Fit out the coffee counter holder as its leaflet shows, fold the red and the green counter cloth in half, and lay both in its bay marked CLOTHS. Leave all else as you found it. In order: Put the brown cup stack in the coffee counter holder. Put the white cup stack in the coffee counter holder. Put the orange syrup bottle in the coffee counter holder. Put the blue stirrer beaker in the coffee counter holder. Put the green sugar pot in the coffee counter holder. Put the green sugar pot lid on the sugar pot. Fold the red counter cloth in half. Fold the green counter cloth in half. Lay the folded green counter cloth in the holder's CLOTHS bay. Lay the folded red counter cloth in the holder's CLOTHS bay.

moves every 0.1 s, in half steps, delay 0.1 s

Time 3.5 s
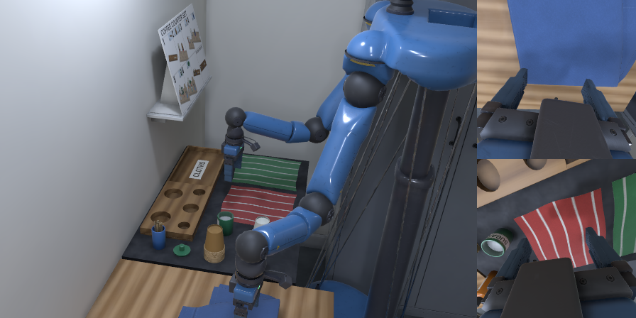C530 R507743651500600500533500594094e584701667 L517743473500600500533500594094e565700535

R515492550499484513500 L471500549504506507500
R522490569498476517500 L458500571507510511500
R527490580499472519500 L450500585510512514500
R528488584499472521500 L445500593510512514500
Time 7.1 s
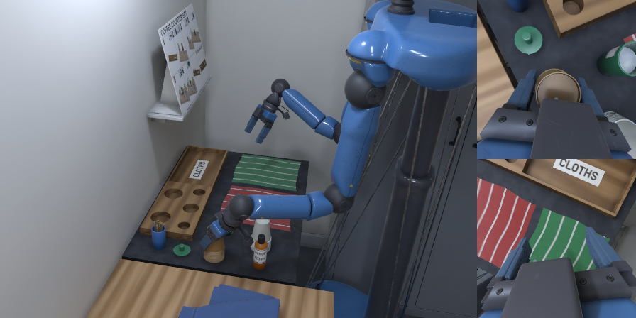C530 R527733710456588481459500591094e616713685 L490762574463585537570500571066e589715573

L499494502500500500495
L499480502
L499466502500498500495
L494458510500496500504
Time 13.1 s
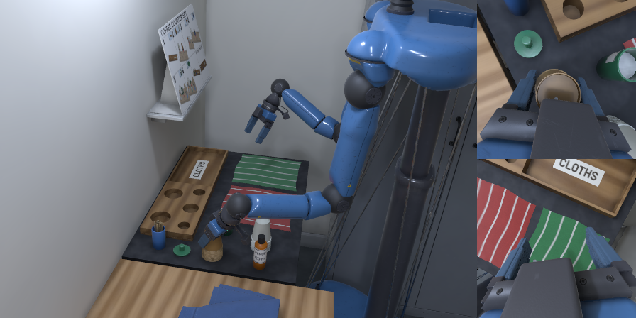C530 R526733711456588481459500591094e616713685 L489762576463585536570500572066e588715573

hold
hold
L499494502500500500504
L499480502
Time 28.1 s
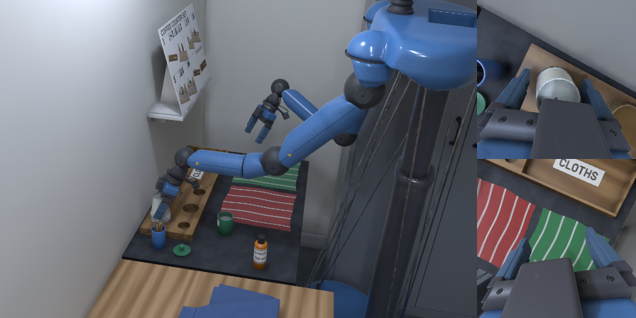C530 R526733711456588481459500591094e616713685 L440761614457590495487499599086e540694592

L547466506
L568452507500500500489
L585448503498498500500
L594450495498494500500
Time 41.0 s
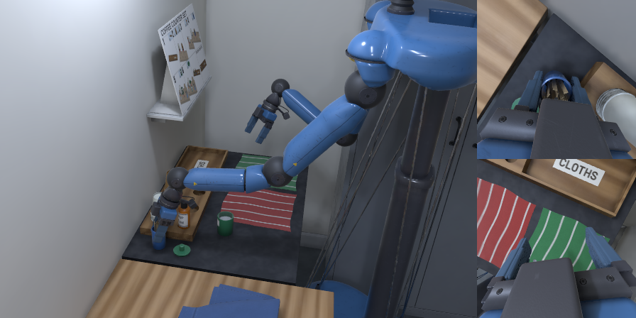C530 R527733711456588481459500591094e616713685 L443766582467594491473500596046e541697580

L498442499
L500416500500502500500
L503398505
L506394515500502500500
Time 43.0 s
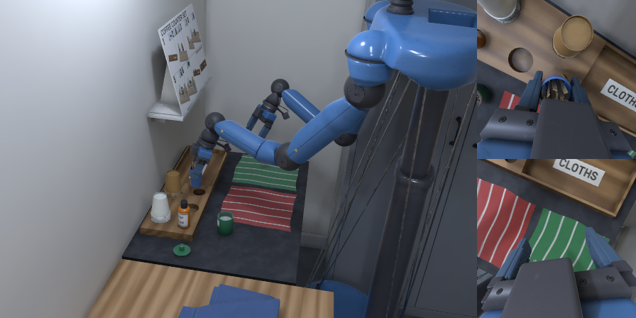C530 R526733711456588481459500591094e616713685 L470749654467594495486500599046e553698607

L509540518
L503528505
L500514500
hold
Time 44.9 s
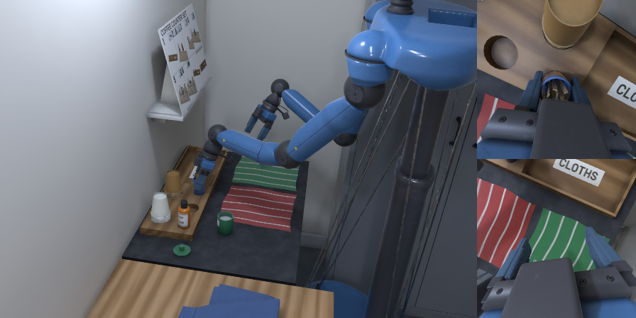C530 R526733711456588481459500591094e616713685 L472762657467594495487500599046e553697609

L502510500
L500510500
L500506500
hold
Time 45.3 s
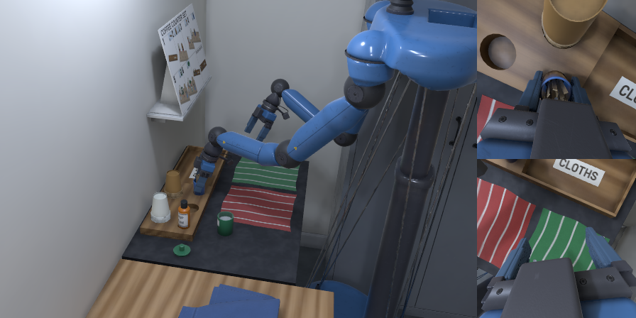C530 R526733711456588481459500591094e616713685 L472764657467594495487500599046e553697610

hold
L500502498500500498521
hold
hold
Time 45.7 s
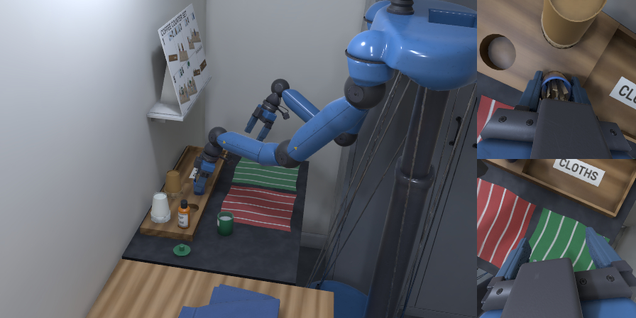C530 R526733711456588481459500591094e616713685 L472764657466594495487500599046e553697610

hold
L500500500
hold
hold
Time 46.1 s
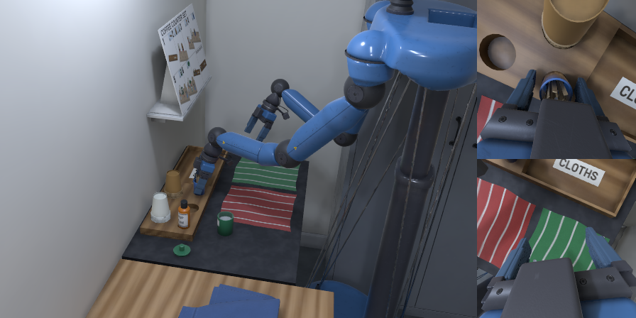C530 R526733711456588481459500591094e616713685 L472764657467594495487501599067e553697610

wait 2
L511496501
L525492502
L547488505
L566482506500500500521
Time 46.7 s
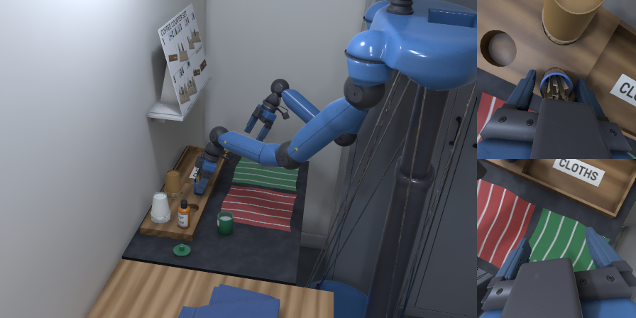C530 R526733711456588481459500591094e616713685 L475763658467594495487500599067e555698609

L570478492
L564476475500502498500
L547476449501504498500
L532476424501506496500
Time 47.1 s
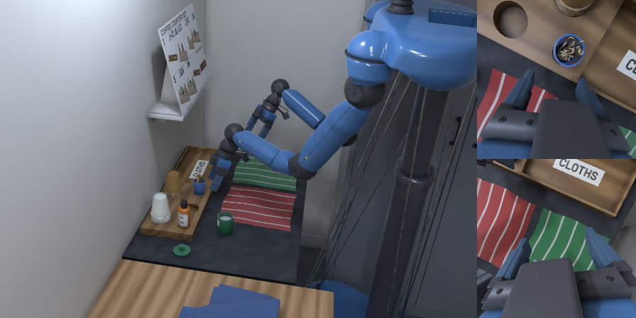C530 R526733711456588480459500591094e616713685 L489759656467594496488500599079e566706603

L527476411499508496500
L526476407499508496500
L525476405500506494500
L526478407500506494500
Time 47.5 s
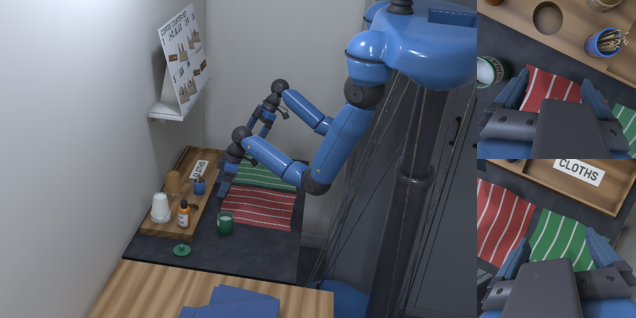C530 R526733710456588480459500591094e616713685 L496753638469595498494500600088e576712590

L524480407499508496500
L522482408499508496500
L518490417499506496500
L515500428499504496500
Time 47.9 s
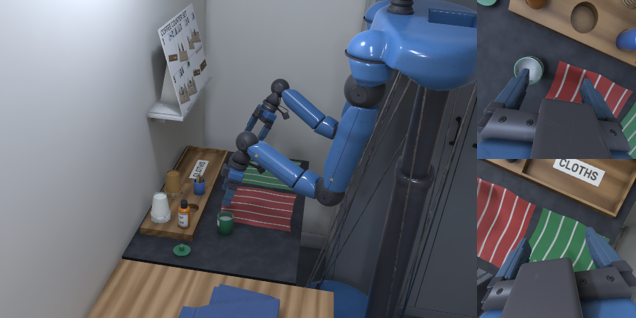C530 R526733711456588480459500591094e616713685 L501748617473596500499499600088e585714580

L505514455499504496500
L497526480
L494530493
L493524498
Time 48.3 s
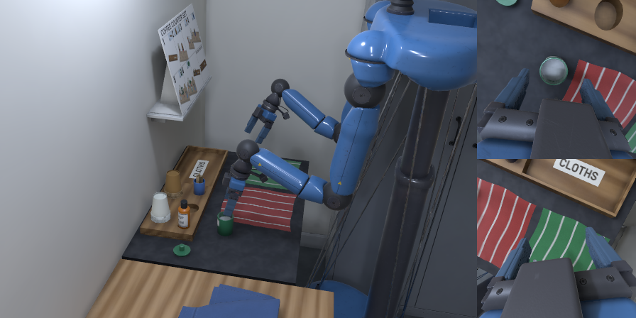C530 R526733710456588481459500591094e616713685 L503751606475597501502500600088e589715577

L496514499
L500504500
hold
hold
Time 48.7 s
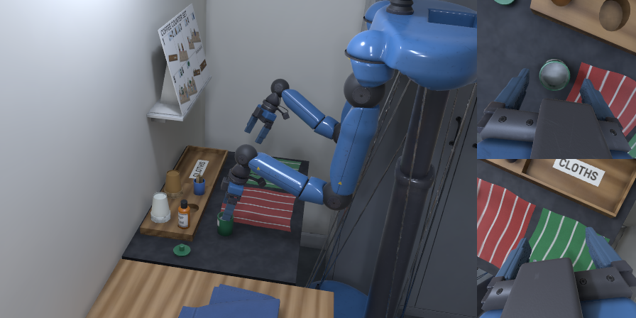C530 R526733711456588481459500591094e616713685 L502755606475597501502500600088e589715577

L500512498
L497526497
L495542497
L491552498500500500466
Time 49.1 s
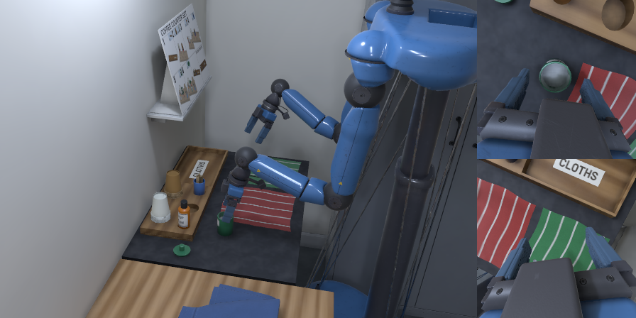C530 R526733711456588481459500591094e616713685 L502757606475597501502500600088e590715577

L491544498
L492528500
L494518501
L498514500
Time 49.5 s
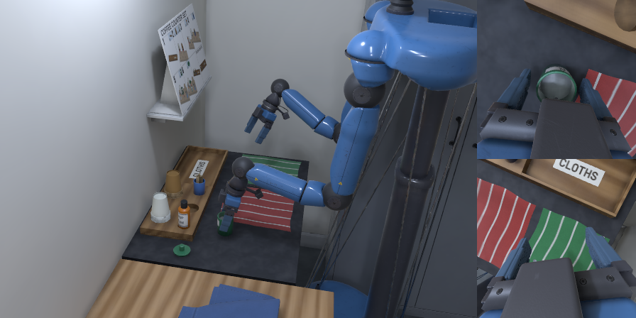C530 R526733711456588481459500591094e616713685 L500767606475597501502500600076e589715577

hold
hold
hold
L500492500500500500493
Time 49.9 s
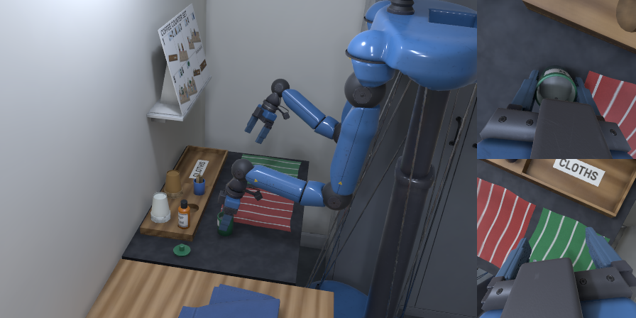C530 R527733711456588481459500591094e616713685 L499768606475597501502500600058e589715577

L498478500
L493458504
L486448512
L464454530
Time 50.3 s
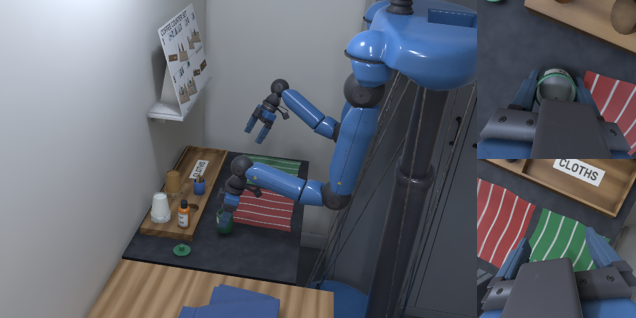C530 R526734711456588481459500591094e616713685 L499764606475597501502500600058e588715577

L440468546500502498500
L424482557
L417490563
L417496565
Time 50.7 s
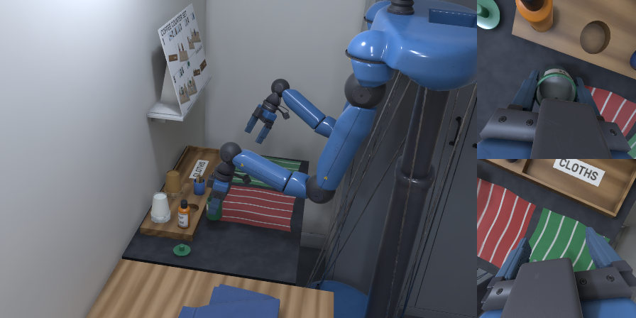C530 R526733711456588481459500591094e616713685 L487756615476597500503500600058e574712584

L421498562
L438500549
L455502534
L476508519
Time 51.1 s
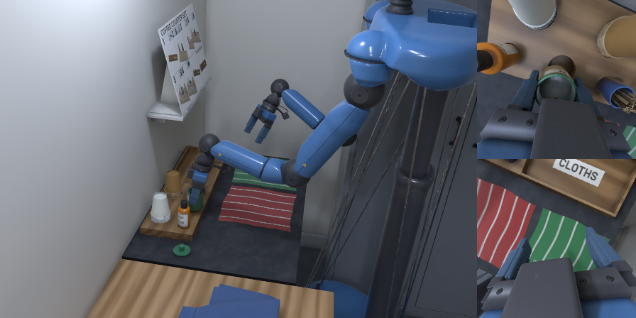C530 R526733711456588481459500591094e616713685 L470757628476597500503500600058e556704593

L491512506
L500508500
hold
hold
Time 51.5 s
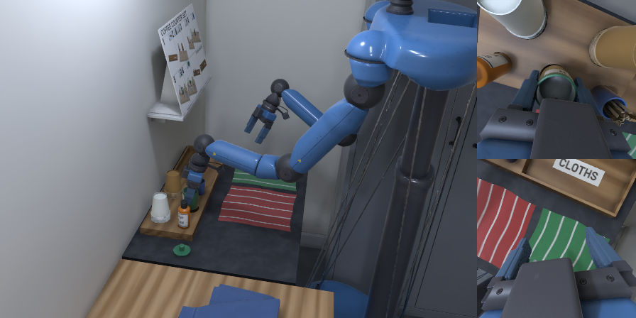C530 R526733711456588481459500591094e616713685 L466759631476597501503500600058e553702595

hold
hold
L501502498
L501506496
L501508496
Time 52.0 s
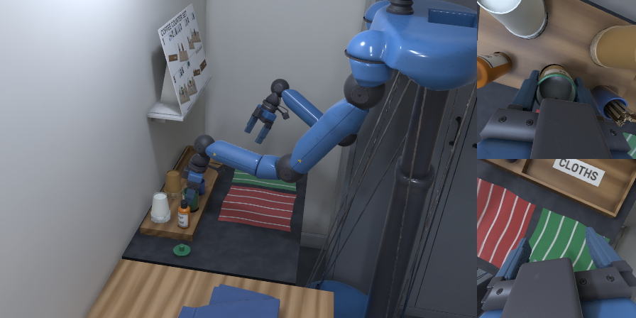C530 R526733711456588481459500591094e616713685 L467759630476597501503500600058e553702595

L500508498
L500510500
L500508500
L502508500
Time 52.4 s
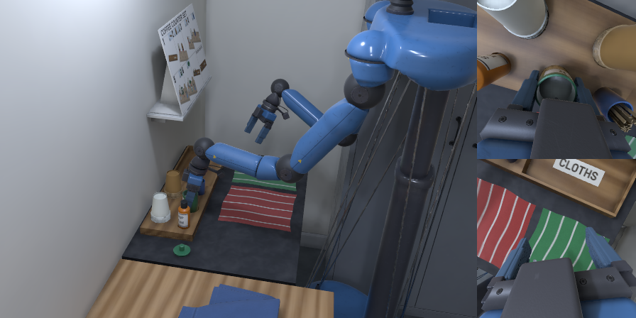C530 R526733711456588481459500591094e616713685 L466762630476597501503500600058e553702595

L502510500
L500510500
L500508500
L502508500
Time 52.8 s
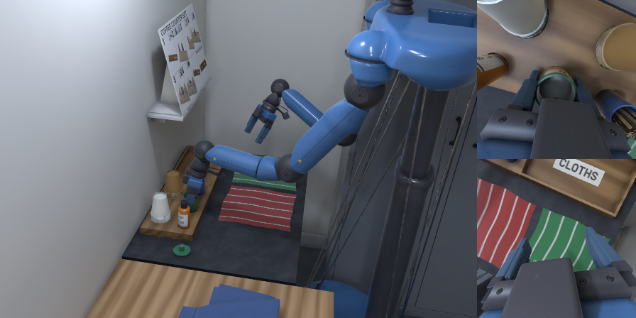C530 R526733711456588481459500591094e616713685 L466764630476597501503500600058e553702595

L502508500
L500508500
L500504500
hold
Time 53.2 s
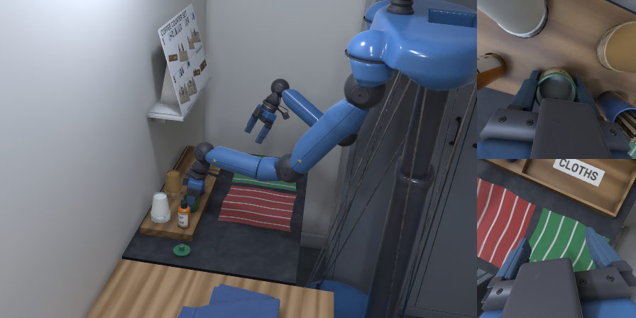C530 R526733711456588481459500591094e616713685 L466766630475597501503500600058e553702595

hold
L500502500500500498521
hold
hold
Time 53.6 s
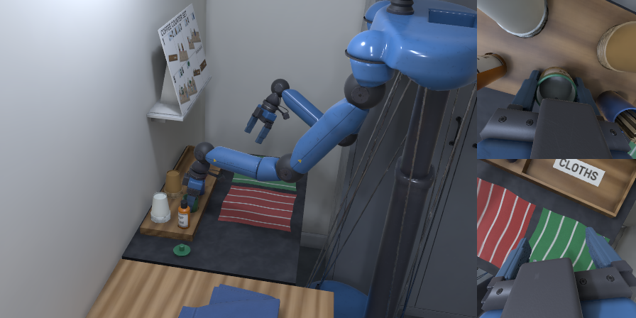C530 R526733711456588481459500591094e616713685 L466766630476597501503500600058e553702595

hold
hold
hold
hold
hold
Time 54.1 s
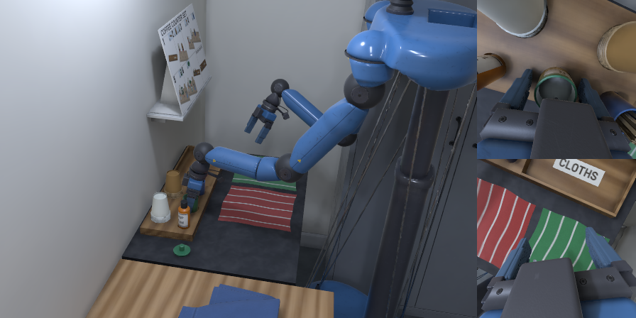C530 R526733711456588481459500591094e616713685 L466766630476597501503500600079e552702595

hold
L510492499
L525484500
L545470499
L560454493500500500471
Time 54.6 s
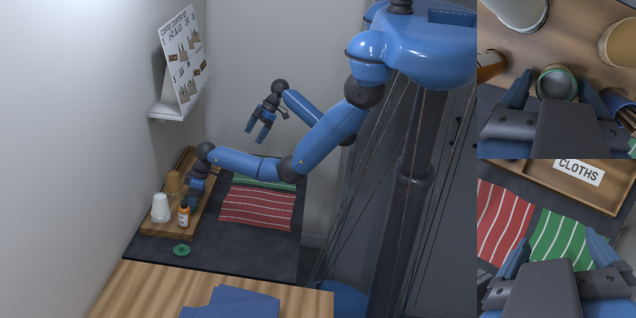C530 R526734711456588481459500591094e616713685 L469765630476597501503500600079e555703594

L564446475
L560442454
L549440434
L535444421500498498500
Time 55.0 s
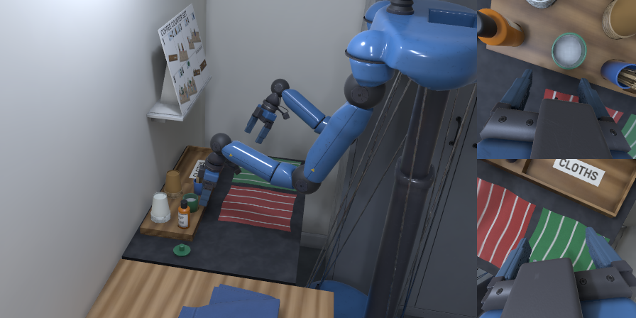C530 R526733711456588480459500591094e616713685 L482753625475597501503500600071e567710589

L521452412499498496500
L507460407499500496500
L486476405499500496500
L467494403
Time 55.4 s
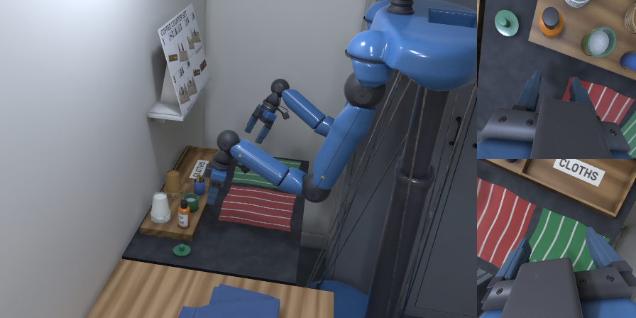C530 R526733711456588481459500591094e616713685 L487742606477597501503500600050e573712582

L450512410500500498500
L438524419500500498500
L434534428
L438538435
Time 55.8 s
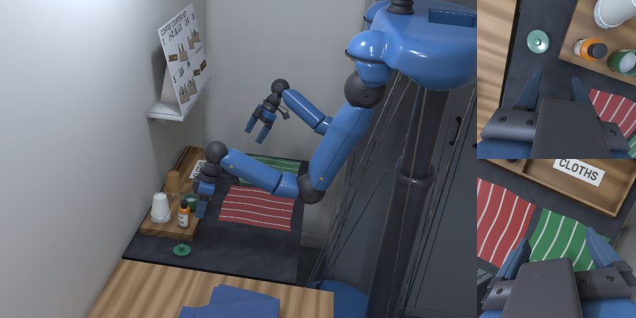C530 R526733711456588481459500591094e616713685 L477744586479598501503499600050e566710578

L454544456
L469546477500500500500
L483540490
L491530498
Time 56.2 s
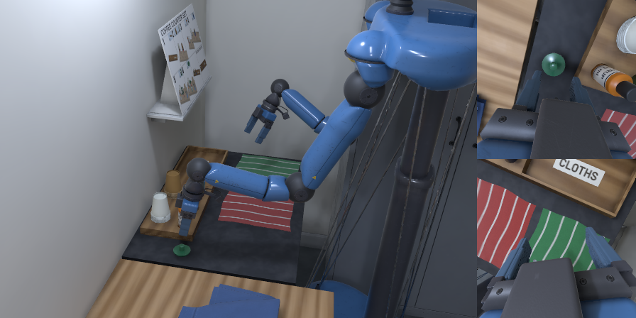C530 R526733710456588481459500591094e616713685 L467754576480598501503499600050e558707575

L496516501
hold
hold
L504510499
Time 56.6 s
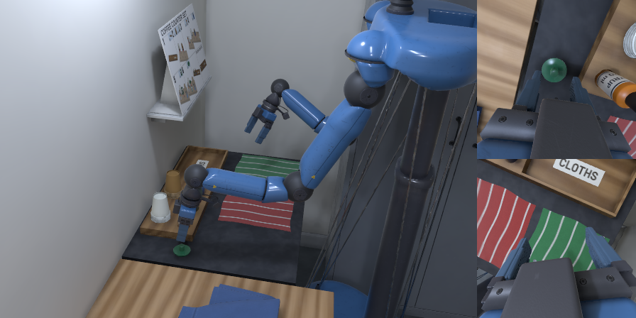C530 R526733711456588481459500591094e616713685 L465758576480598501503500600050e557707575

L503526497498498499500
L499544496
L493552498500500500464
L494544500
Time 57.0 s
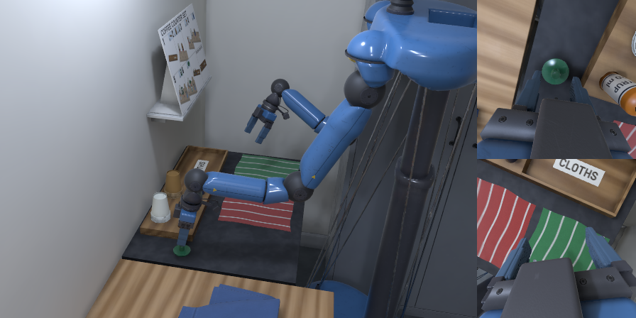C530 R526733711456588481459500591094e616713685 L466764575480598500502501600050e557707575

L494528500
L496518499
L498514500
hold
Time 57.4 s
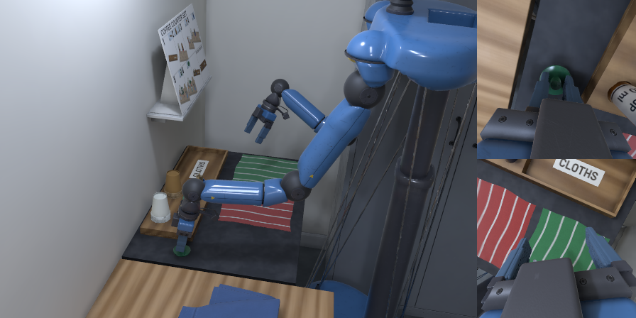C530 R526733711456588481459500591094e616713685 L464771575480598500502500600019e555706575

hold
hold
L500496500500500500493
L500480500500498500500
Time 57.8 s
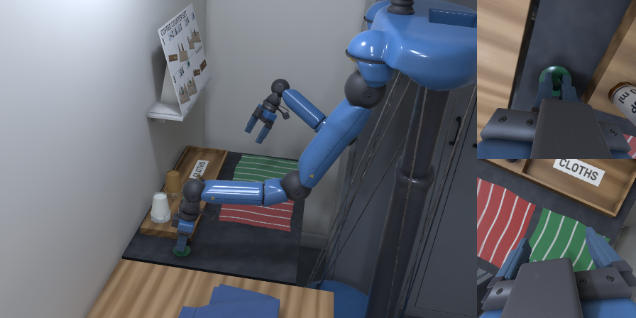C530 R526733711456588481459500591094e616713685 L464772575480598500502500600017e555706575

L500452500500498500493
L505430503500496500500
L515416517500494500500
L525414533500492498500
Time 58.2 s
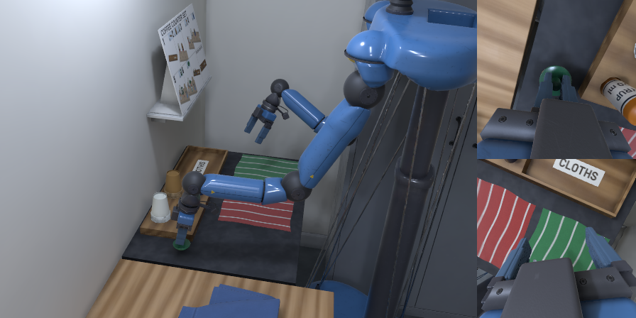C530 R526733711456588481459500591094e616713685 L464762575480598500500500600017e556706575

L536426551500490498500
L543438563500490500500
L548448572502490500500
L543456578501488498500
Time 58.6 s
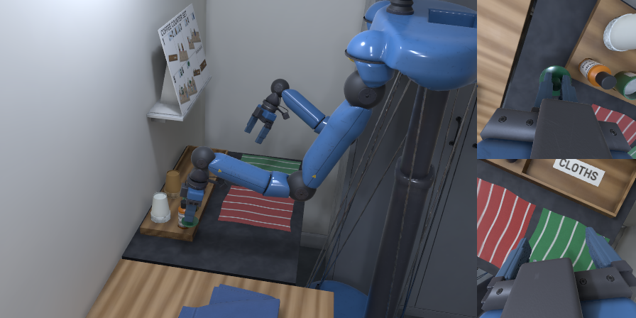C530 R526733711456588481459500591094e616713685 L472746586480598498493501600017e561708578

L531470587500488498500
L512484596500488500500
L491504595500488500500
L472522592502488500500
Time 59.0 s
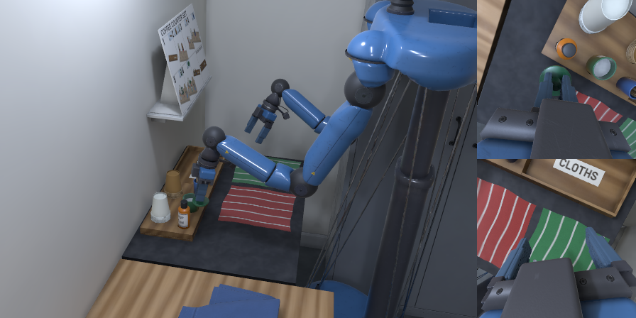C530 R526733710456588481459500591094e616713685 L478739604480598496484501599017e562708585

L462530586502490500500
L460532576502490500500
L466530560500492502500
L476526543500496502500
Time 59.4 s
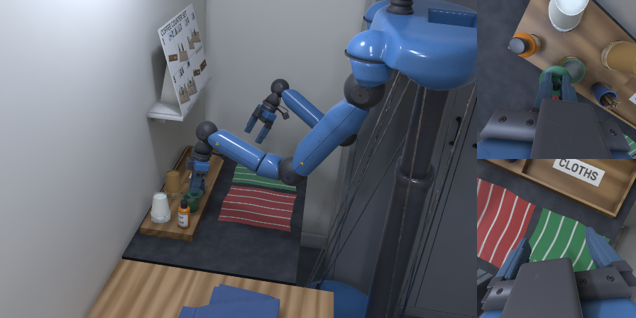C530 R526733711456588481459500591094e616713685 L471745623482598495475501597017e553702594

L488522524
L496516507502498500500
L498508500
hold
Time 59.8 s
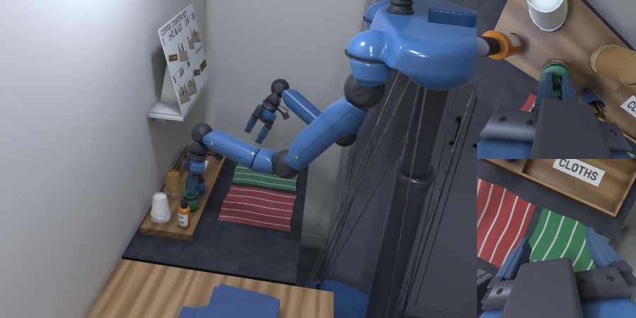C530 R526733711456588481459500591094e616713685 L467750630482598494473500596017e550700597

hold
hold
L502502500
L504504499
L504506499
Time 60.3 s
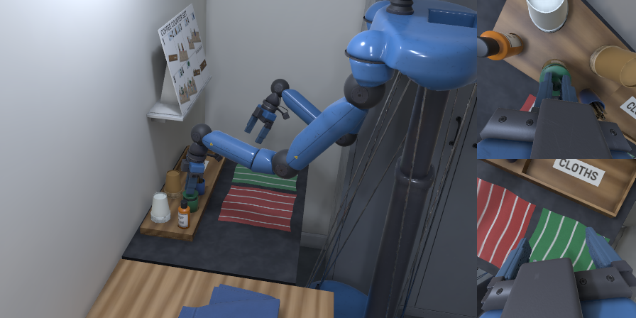C530 R526733711456588481459500591094e616713685 L467751630482598495473500596017e549699597

L502508500
L500508500
L500508500
L500508500
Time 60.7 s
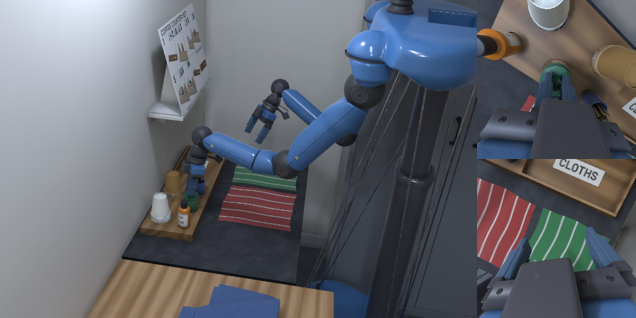C530 R526733711456588481459500591094e616713685 L468753630482598495473500596017e550700597

L500508500
L502506501
hold
hold
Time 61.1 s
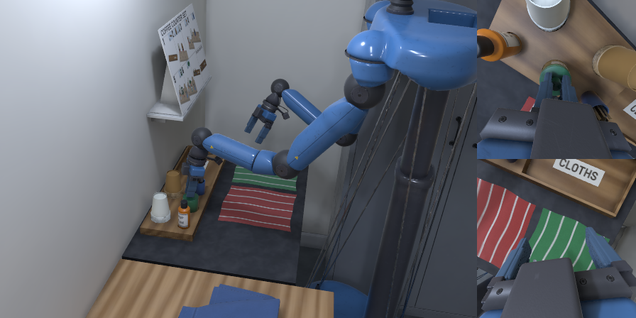C530 R526733711456588481459500591094e616713685 L467754630481598495473500596017e550700597

hold
L500502500500500500521
hold
L502500500
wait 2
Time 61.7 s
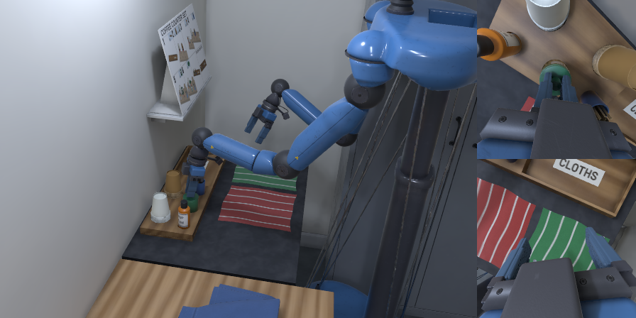C530 R526733711456588481459500591094e616713685 L468754630481598495473500596025e550700597

hold
hold
hold
R499504494502496500460 L511496503
R495508487503490497460 L524492506500500500508
